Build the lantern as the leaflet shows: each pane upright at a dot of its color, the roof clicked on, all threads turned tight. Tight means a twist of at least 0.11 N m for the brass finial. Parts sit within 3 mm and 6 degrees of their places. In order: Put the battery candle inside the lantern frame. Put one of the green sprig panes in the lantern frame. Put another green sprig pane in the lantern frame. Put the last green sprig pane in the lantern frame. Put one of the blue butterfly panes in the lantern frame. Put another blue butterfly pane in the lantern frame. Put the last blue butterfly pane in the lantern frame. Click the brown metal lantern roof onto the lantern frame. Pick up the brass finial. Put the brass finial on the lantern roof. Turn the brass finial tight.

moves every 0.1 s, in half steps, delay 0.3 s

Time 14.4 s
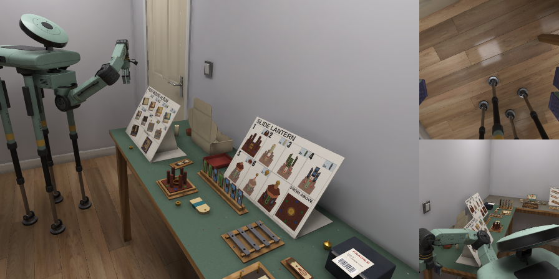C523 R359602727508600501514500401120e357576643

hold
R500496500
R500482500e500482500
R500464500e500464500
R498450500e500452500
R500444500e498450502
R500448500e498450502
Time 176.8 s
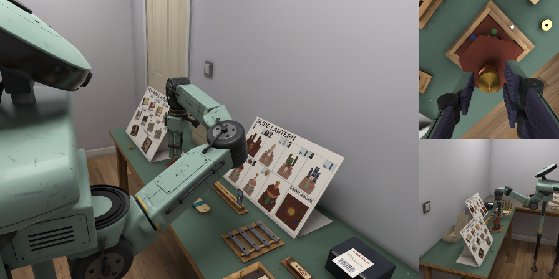C523 R475613484500600500482500402032e515568404

R500500500500390500500
R500502500500390500500
R498500500500392500500e503526510
R500500500500390500500e500510504
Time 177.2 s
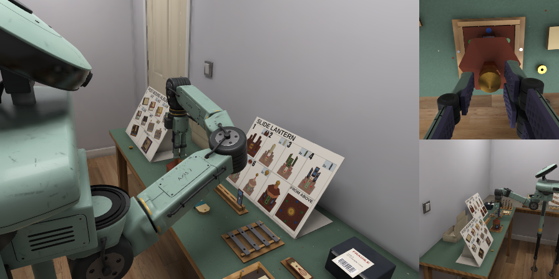C523 R475613484500600500557500418032e516573406

R500500500500390500500e500496498
R502500500500392500500
R500500500500390500500
R500500500500392500500e500496498
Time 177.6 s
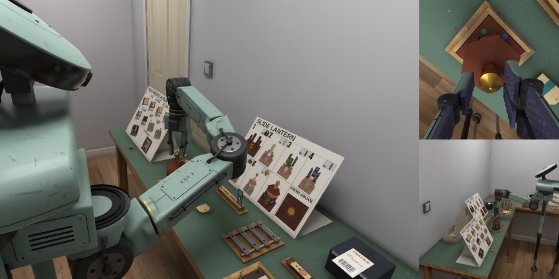C523 R475613484500600500598500483032e517577408

R500500500500390500500
R500500498500390500500
R500502500500390500500e500498498
R500502502500392500500e499486492
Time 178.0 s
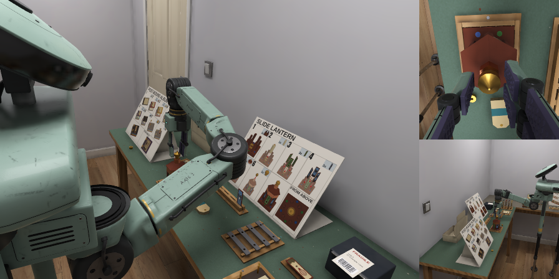C523 R475613484500600500583501556032e517577408

R500498500500390500500
R500498498500390500500
R500500500500390500500e502500498
R500500500500392500500e500492496
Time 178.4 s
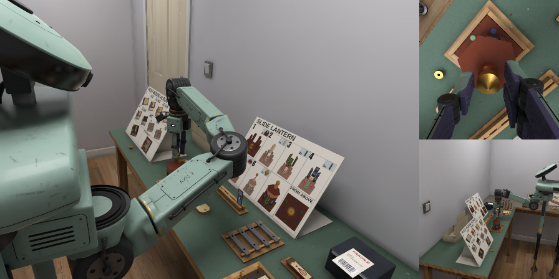C523 R475613484500600500519500598032e517576407

R500500500500392500500
R500500500500392500500e500508504
R500500502500390500500e500492496
R500500500500396500500
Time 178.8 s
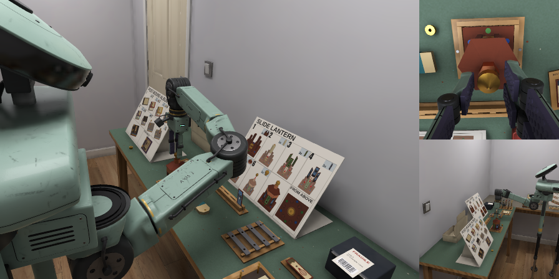C523 R475613483500600500443500582032e517576407

R500500500500414500500
R500500500500436500500
R500500500500464500500
hold
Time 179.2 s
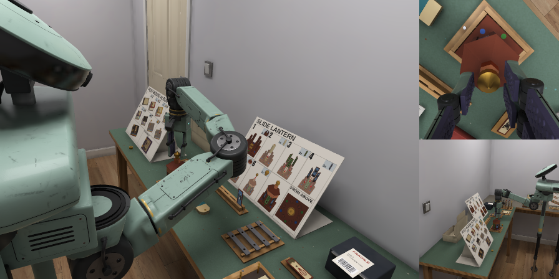C523 R475613483500600500402500519032e517576407

hold
hold
R500500500500500500480
hold
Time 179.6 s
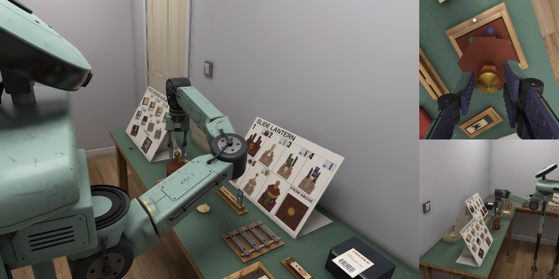C523 R475613483500600500401500489032e517578408

hold
hold
hold
hold
hold
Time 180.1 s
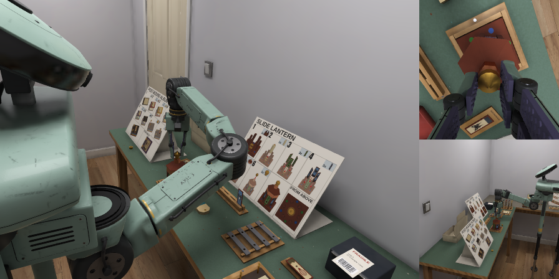C523 R475613483500600500401500489023e517578408

hold
hold
hold
R498500500500522500500
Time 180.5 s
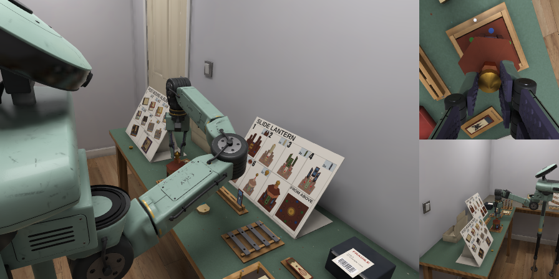C523 R475613483500600500401500489022e517578408

R498500500500548500500
R498500500500576500500
R498500500500596500500
R498500500500606500500
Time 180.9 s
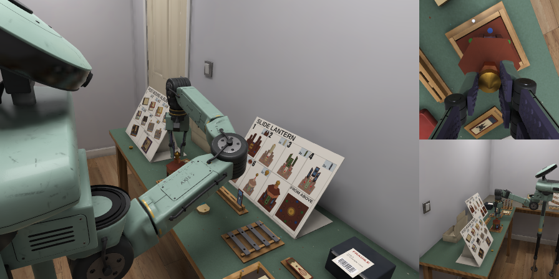C523 R475613483500600500400500500022e517577408

R498500500500610500500
R498500500500608500500
R498500500500612500500
R498500500500610500500
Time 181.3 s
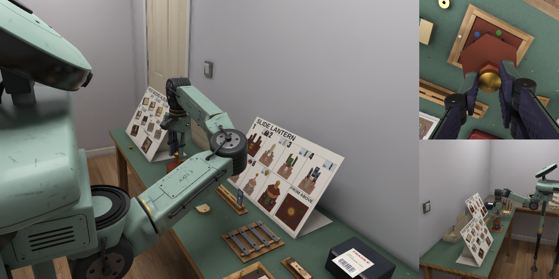C523 R475613483500600500422500562022e517574406

R498500500500608500500
R498500500500610500500
R498500500500610500500e498492498
R498500500500608500500
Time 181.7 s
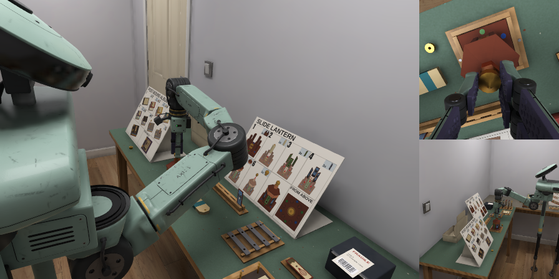C523 R475613483500600500489500599022e516569405

R498500502500610500500e500500500
R498500502500612500500e500504502
R500500502500610500500e500502500
R500500500500610500500e502506500
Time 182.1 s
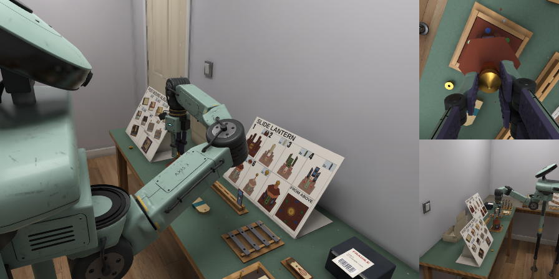C523 R475613483500600500562500579022e515566404

R500500500500610500500
R500500500500608500500e500502500
R500500500500608500500e502504502
R500500500500610500500
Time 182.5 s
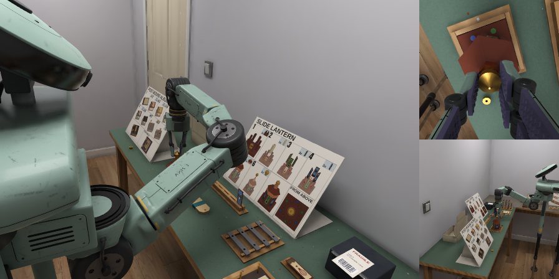C523 R475613483500600500599500511022e515567404

R500500500500610500500e500502502
R500500500500608500500
R500500500500608500500e498498500
R500500500500610500500e502506502
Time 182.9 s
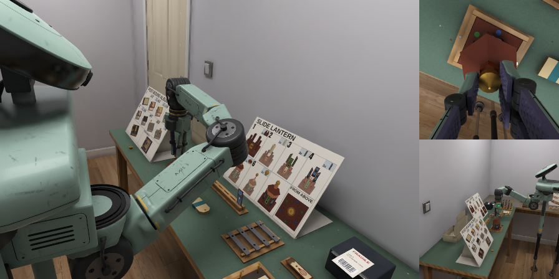C523 R475613483500600500578500438022e515566404

R500500500500610500500
R500500500500610500500
R500500500500604500500e500500500
R500498500500586500500
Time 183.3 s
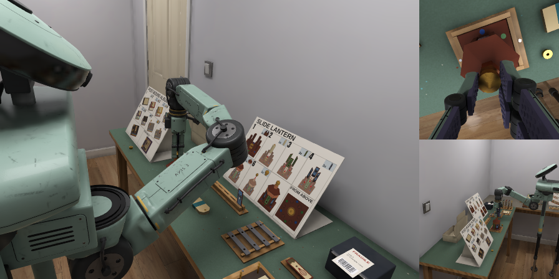C523 R475613484500600500511500401022e515567404

R500498500500562500500e500502502
R500498500500536500500
R500498500500512500510
hold
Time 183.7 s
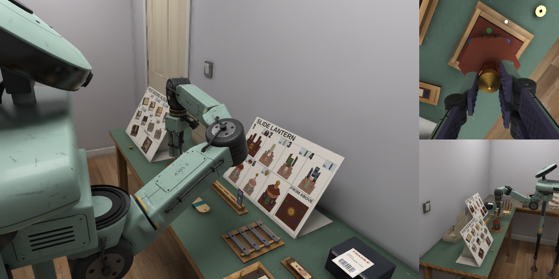C523 R475613484500600500446500416022e515566404

hold
hold
R500502500500496500500
R500502500500478500500
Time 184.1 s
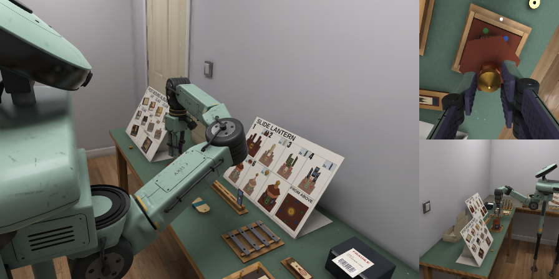C523 R475613484500600500438500422029e515566404

R500500500500456500500
R500500500500428500500
R500500500500404500500
R500500500500392500500
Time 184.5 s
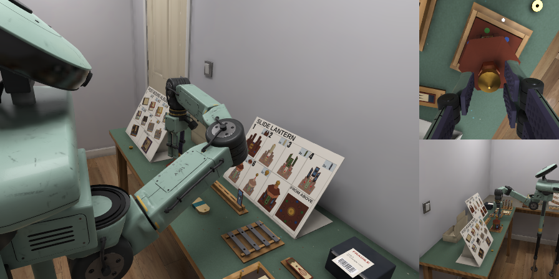C523 R475613484500600500447500415032e515566404

R500500500500390500500
R498500500500392500500
R498500500500392500500
R500500500500390500500e505528510
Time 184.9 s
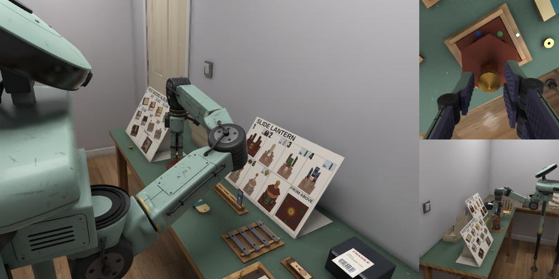C523 R475613483500600500512500401032e516570405

R500500500500392500500
R500502500500392500500
R500500500500388500500e500494496
R500500500500388500500
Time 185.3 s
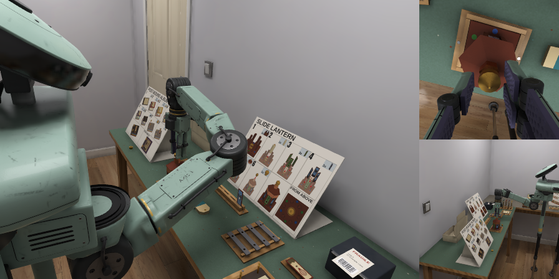C523 R475613483500600500578500437032e517575407

R500498500500390500500
R500500500500392500500e500502500
R500502500500392500500e500492496
R500500500500390500500
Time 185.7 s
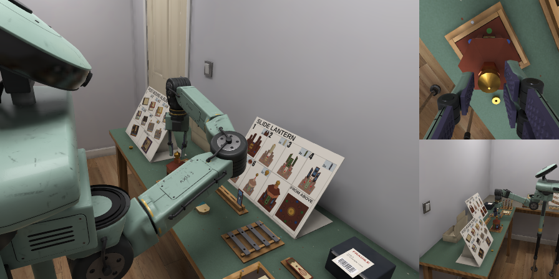C523 R475613483500600500599500512032e517576407

R500500500500392500500
R500500500500390500500e500496498
R500500500500392500500
R500498500500390500500
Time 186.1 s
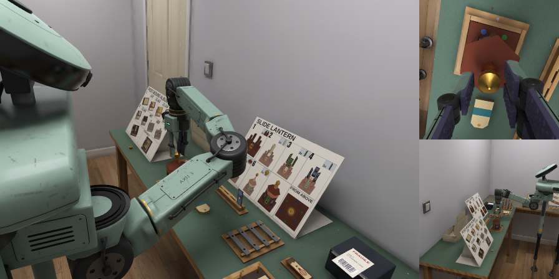C523 R475613483500600500561500579032e517576407

R500500500500390500500e500498500
R500502500500392500500e499488494
R500500500500392500500
R500500500500390500500
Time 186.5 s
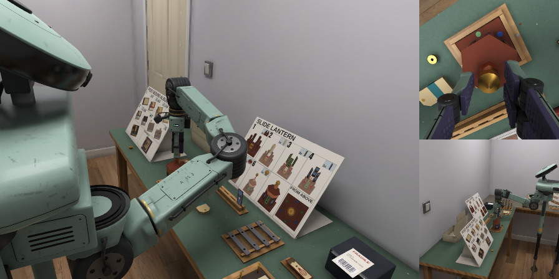C523 R475613484500600500488500599032e517577408

R500500500500388500500e500494498
R500500500500390500500
R500498500500394500500
R500500500500412500500
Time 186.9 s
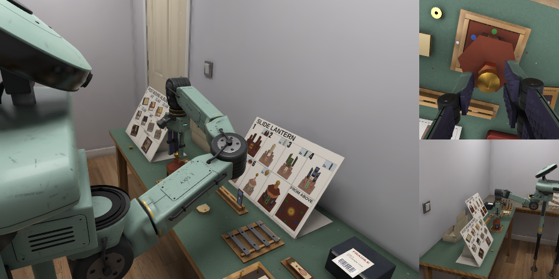C523 R475613484500600500422500562032e517577408

R502502500500436500500
R500500500500466500500
R500500500500488500500
hold
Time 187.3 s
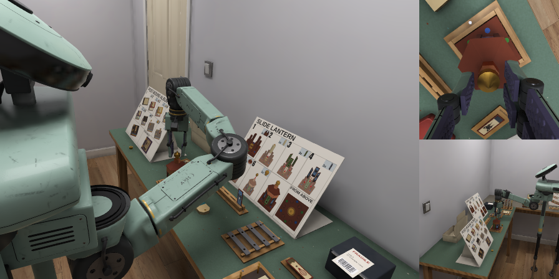C523 R475613484500600500400500499032e517578408

hold
R500500500500500500480
hold
hold
hold
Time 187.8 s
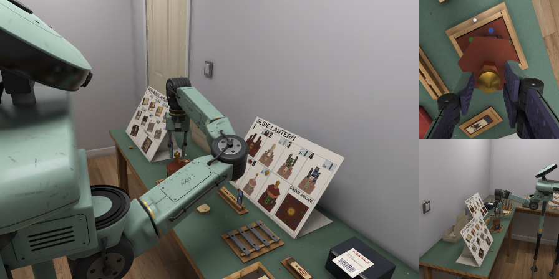C523 R475613483500600500401500489032e517579408

hold
hold
hold
hold
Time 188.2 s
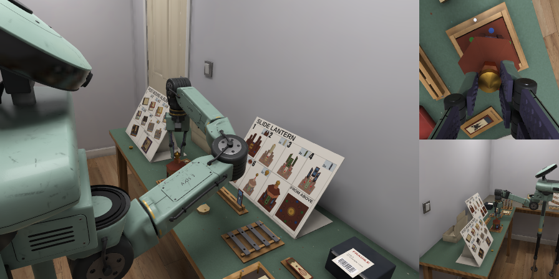C523 R475613484500600500401500489023e517579408

hold
hold
R498500500500522500500
R498500500500548500500
